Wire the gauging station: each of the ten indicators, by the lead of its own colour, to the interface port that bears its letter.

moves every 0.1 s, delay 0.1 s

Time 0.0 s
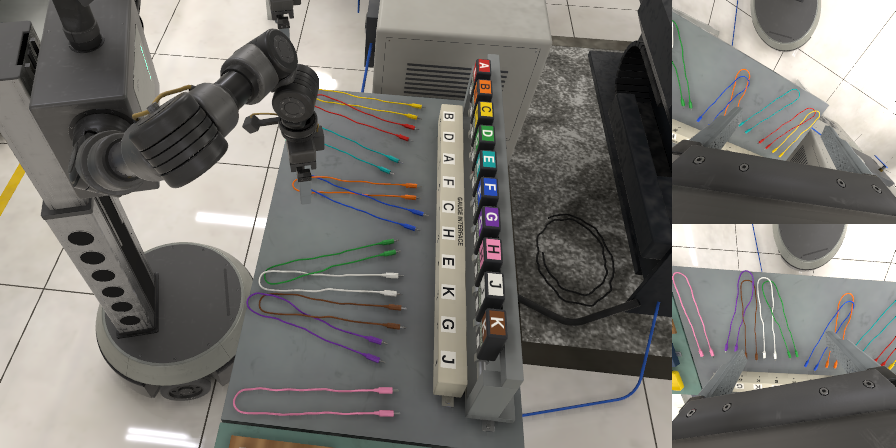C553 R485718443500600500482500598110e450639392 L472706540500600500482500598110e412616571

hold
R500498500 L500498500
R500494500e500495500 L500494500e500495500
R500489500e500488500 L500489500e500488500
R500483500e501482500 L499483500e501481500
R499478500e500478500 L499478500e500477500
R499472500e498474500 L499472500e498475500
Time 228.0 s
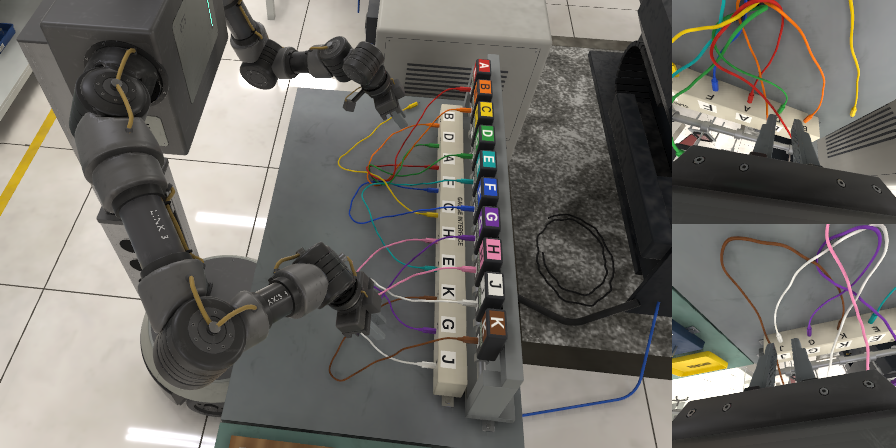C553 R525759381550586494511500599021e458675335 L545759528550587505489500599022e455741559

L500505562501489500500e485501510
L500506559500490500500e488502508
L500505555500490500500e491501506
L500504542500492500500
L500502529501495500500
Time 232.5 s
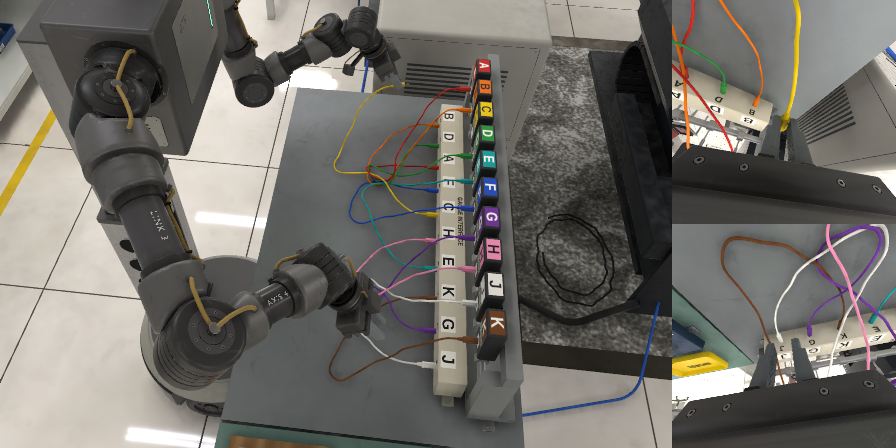C553 R525759381550586494511500599021e458675335 L545757556549587508485500599011e450743544

L509486439499511500500e515496483
L509487438499511500500
L510486437499511500500
L511486438500511501500
L514488441499510501500
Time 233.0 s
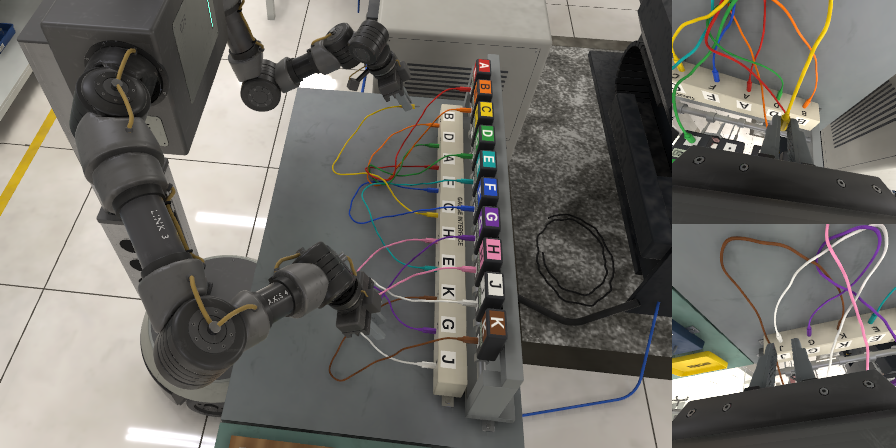C553 R525759381550586494511500599021e458675335 L549750527550587499503500600011e457741539

L525493451499508500500
L538498463499506500500
L548503478
L550505488
L541504495
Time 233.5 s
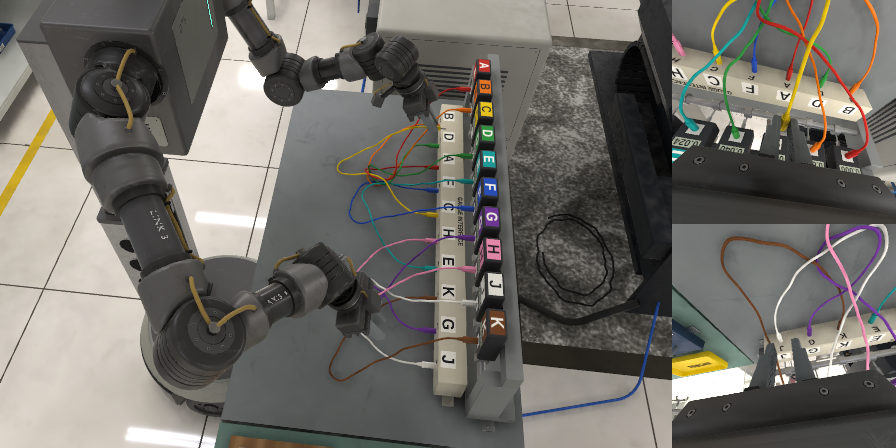C553 R525759381550586494511500599021e458675335 L564748508548587494513500599011e473734536

L528502498
L514500500
L507500501
hold
hold
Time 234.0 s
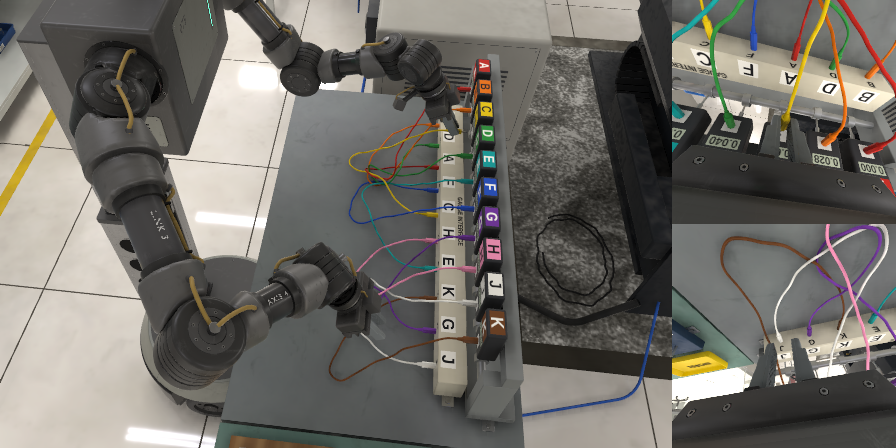C553 R525759381550586494511500599021e458675335 L574749507549587493513500599011e483729539

L501500500
hold
hold
hold
L505499499
L511499499501501499500
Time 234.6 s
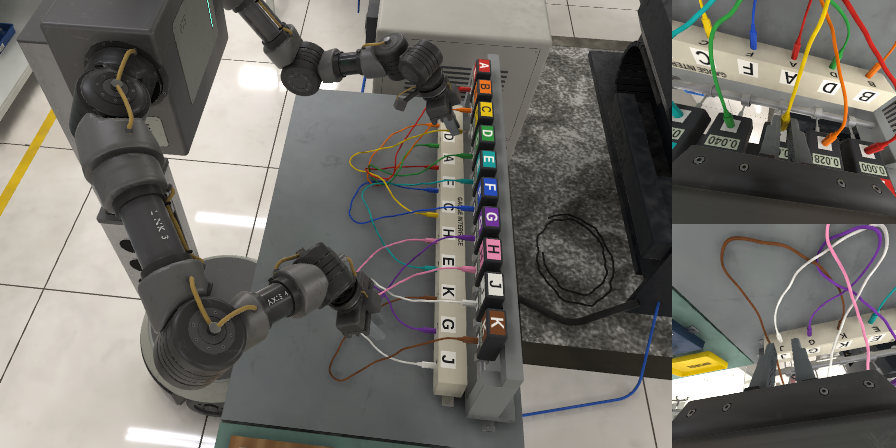C553 R525759381550586494511500599021e458675335 L575749507549587493513500599011e484729539

L516499498
L517499498
L516499498
L517499498
L516499498
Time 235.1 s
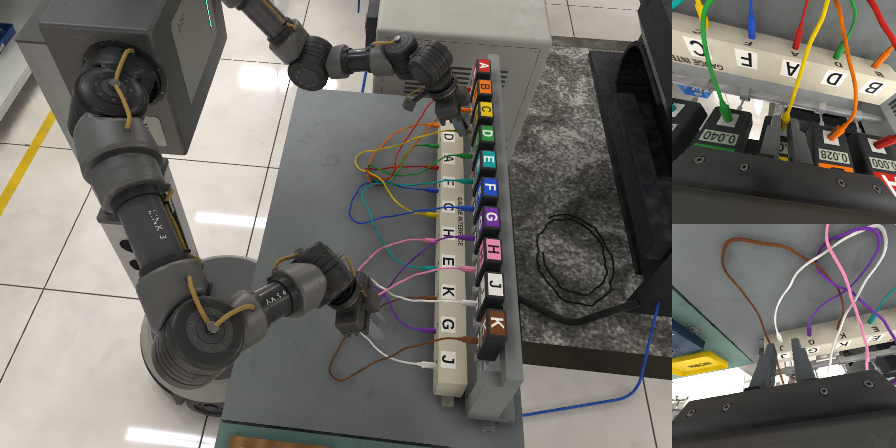C553 R524759381550586494511500599021e458675335 L580749507548588494514499599011e489725540

L515499499
hold
hold
hold
L505499499
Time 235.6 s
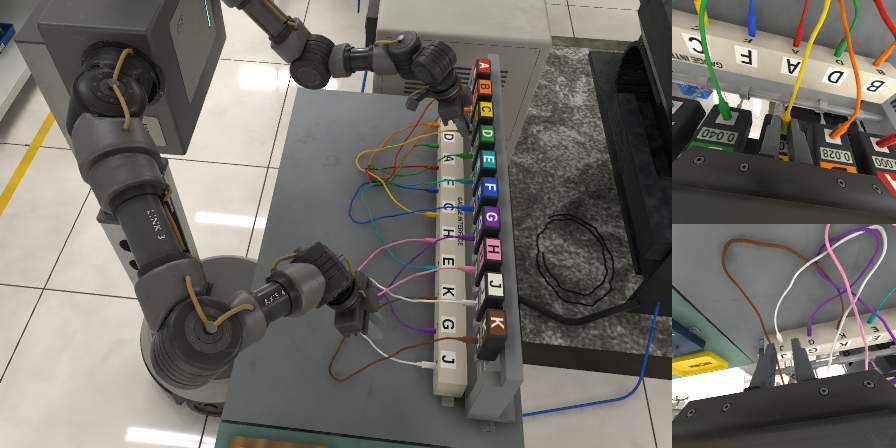C553 R524759381550586494511500599021e458675335 L581749507547588494514499599011e490724539

L500499500499500497511
L499499500
hold
hold
hold
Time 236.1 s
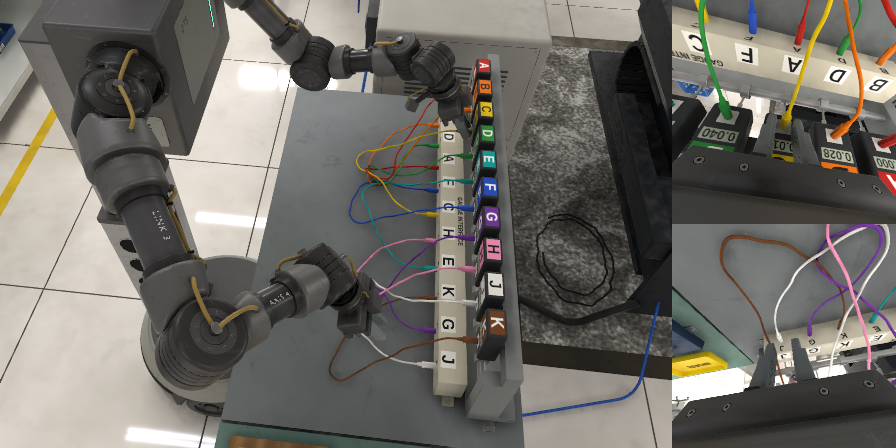C553 R525759381550586494511500599021e458675335 L581749506549587494514499599022e489725540

hold
hold
hold
hold
hold
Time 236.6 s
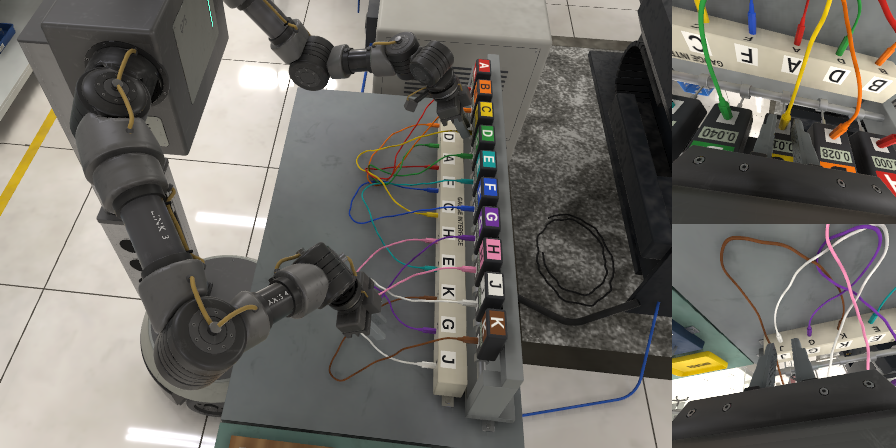C553 R525759381550586494511500599021e458675335 L581749506549587494514499599022e489725540

hold
hold
Le505496504
Le509493506
Le511491508
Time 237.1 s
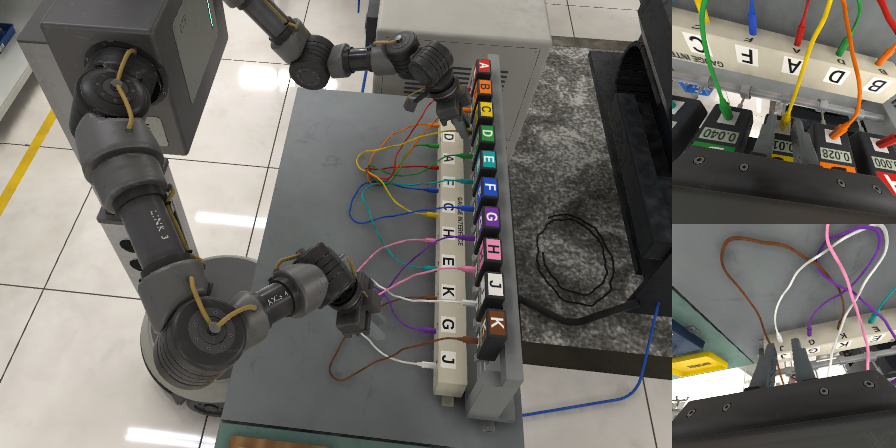C553 R525759381550586494511500599021e458675335 L581749506549587494514499599022e489725541

Le512491507
Le513490508
Le514488510
Le515486511
Le516485513
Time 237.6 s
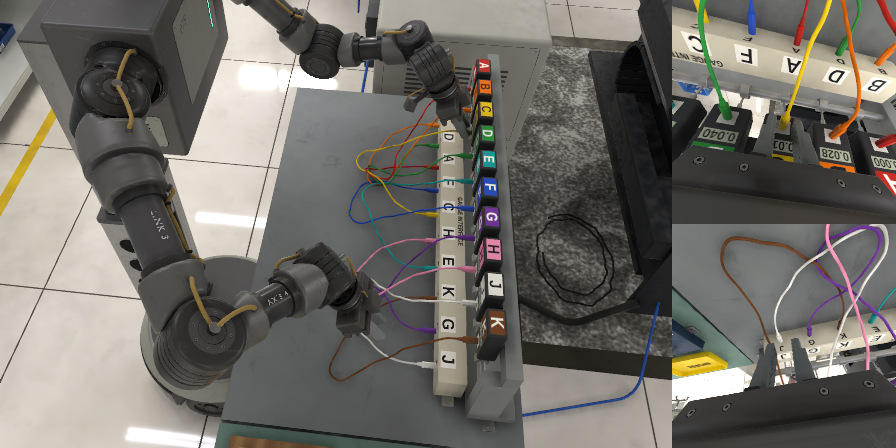C553 R525759381550586494511500599021e458675335 L581749506550587494514499599022e495720545

L500500500e516484514
Le517482516
Le517480517
Le517479518
Le517477518
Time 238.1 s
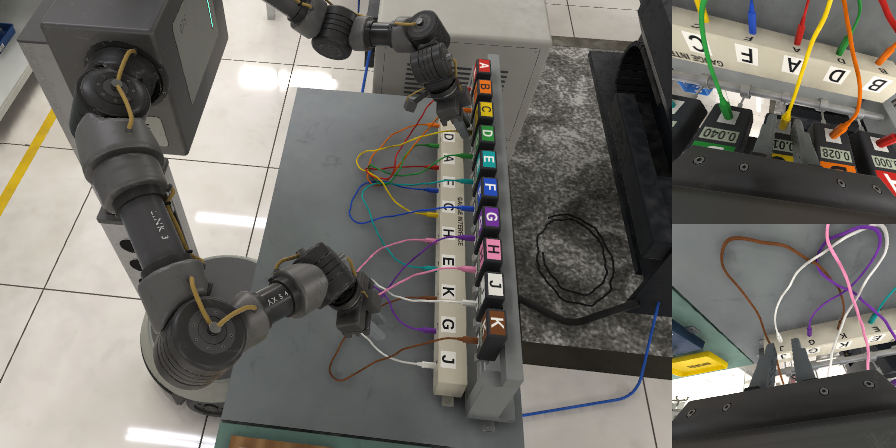C553 R525759381550586494511500599021e458675335 L581749506550587494514499599022e502712552

Le516476518
Le516474517
L500499500499500500500e515473516
Le515472515
Le514472512
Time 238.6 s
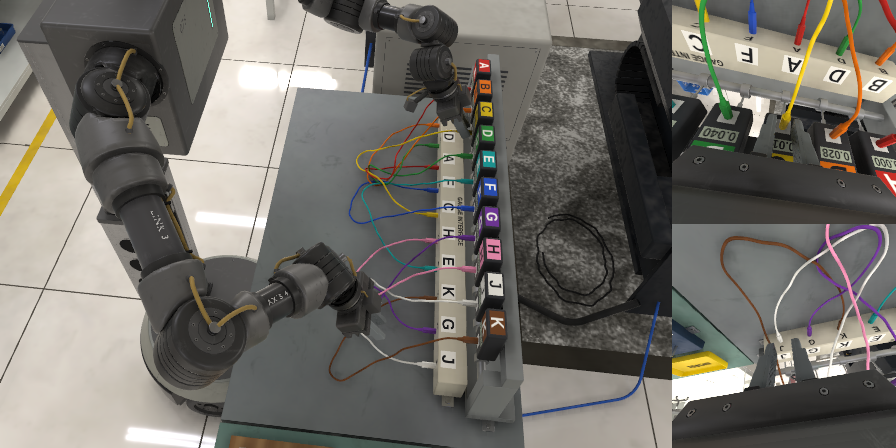C553 R525759381550586494511500599021e458675335 L581749506550587494513499599022e510701561

Le514470510
L500500500e514469508
Le513468506
R499495500 L497496501500500498500e508477509
R498486500 L492490501499500494500e501489514
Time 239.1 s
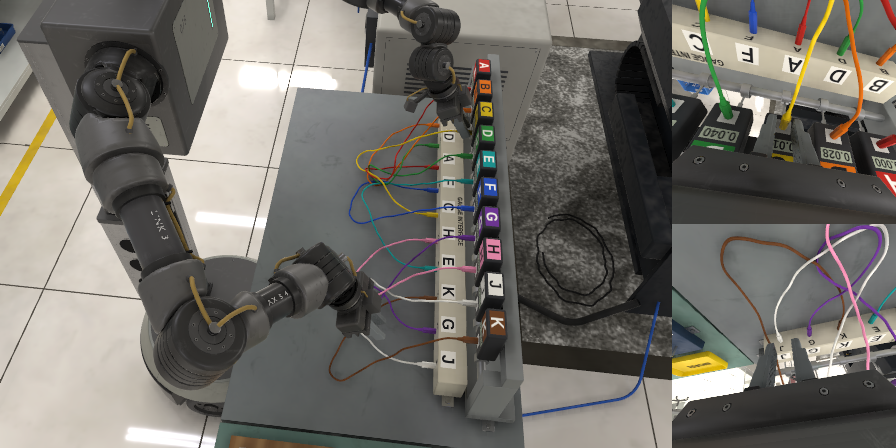C553 R525759381550586494511500599021e458675335 L581749506550587494513500599022e516687565

R496475500 L480489502498500490500
R495464501 L468492504498500488500
R494464501 L456498506499501489500
R495471501 L450503506499502492500
R497483500 L448503506500505498500e489510517
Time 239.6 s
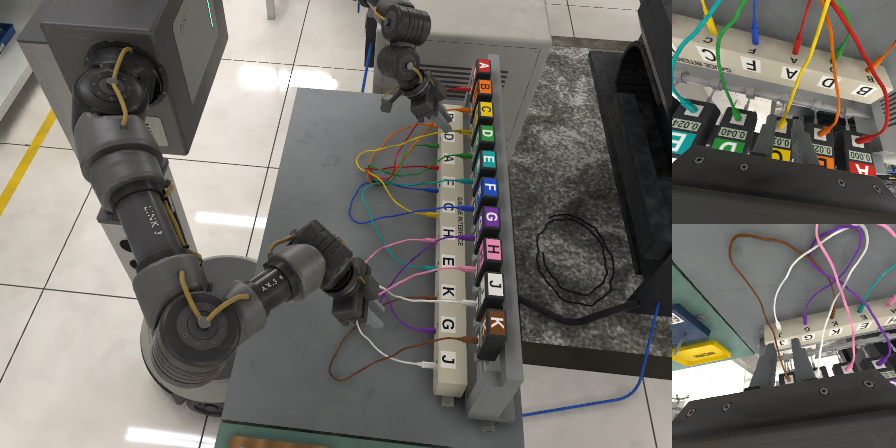C553 R523746381550586494511500599021e457669333 L567745508563577492514499599022e513688575

L448500505501509504500e498493512
R500498499 L450495505503512508500e508474509
L453493505503513511500e512463506
L461493505503511511500e512462505
L470495505503508509500e510469503
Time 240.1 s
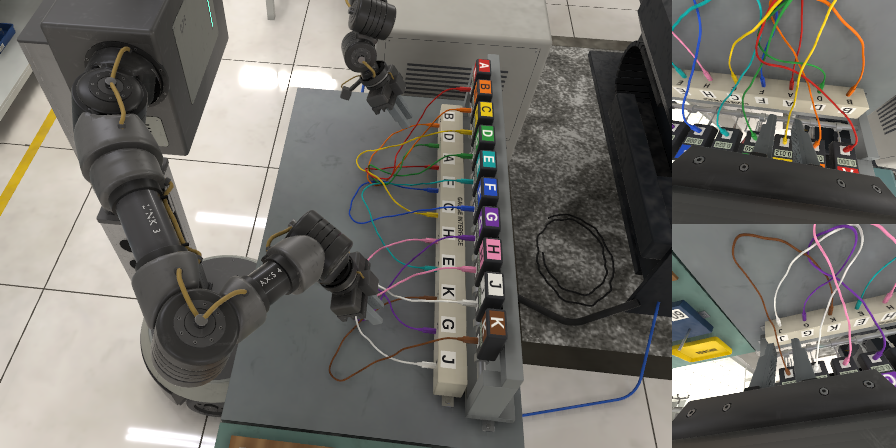C553 R522743381550586494511500599021e458666333 L544744510554582484530499595022e512683582

L482496503502505506500e506479500
hold
hold
hold
L500500500
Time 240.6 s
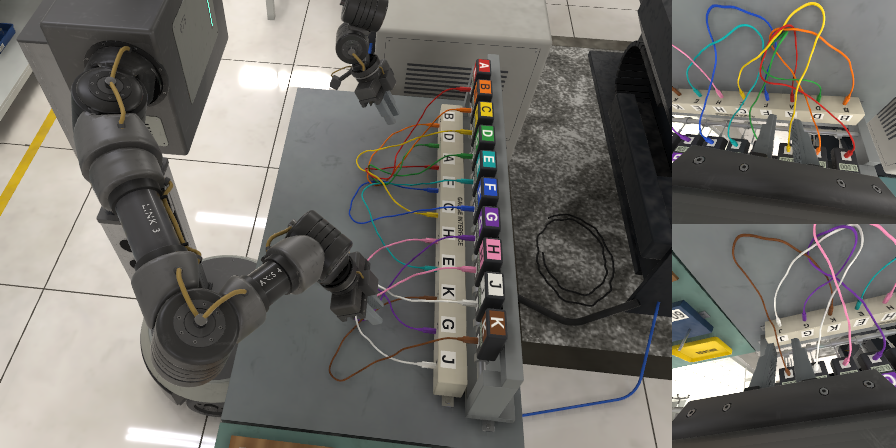C553 R522743381550586494511500599021e458666333 L537743511548586482535500594022e515674583

hold
hold
hold
hold
hold
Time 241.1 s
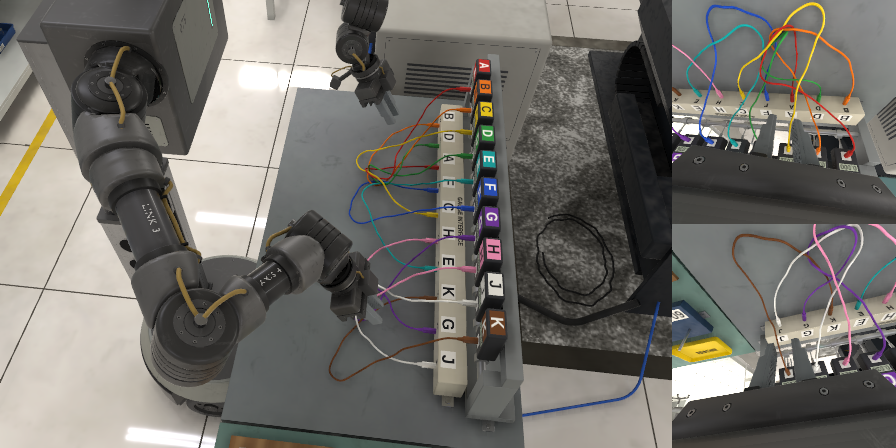C553 R522743381550586494511500599021e458666333 L537743511547586482535500594022e515674583

hold
hold
hold
hold
hold
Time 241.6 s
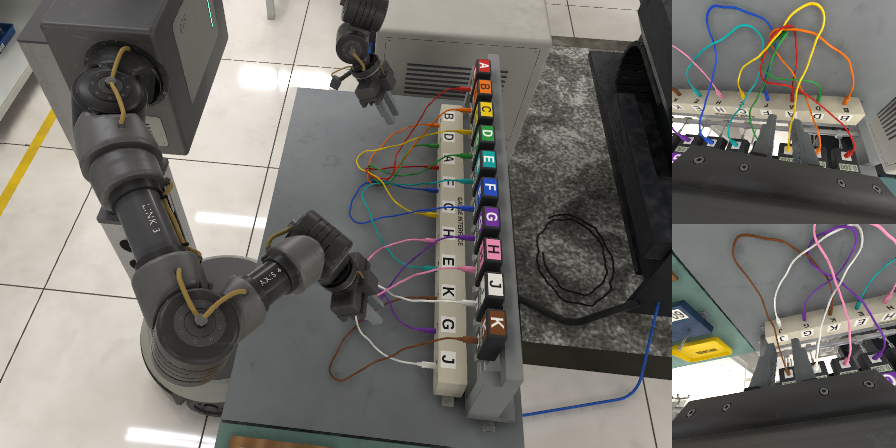C553 R522743381550586494511500599021e458666333 L537743511547586482535500594022e515674583

done
